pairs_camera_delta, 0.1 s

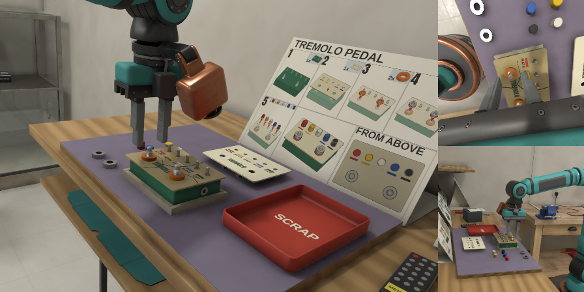R -115 -16 636, -11 93 34, 77 -14 63, 35. Camera 312, 11 -93 -34

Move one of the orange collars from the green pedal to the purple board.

position x=-1 y=+3 z=+1 rotation rx=+0.0 ry=-0.1 rz=-0.1
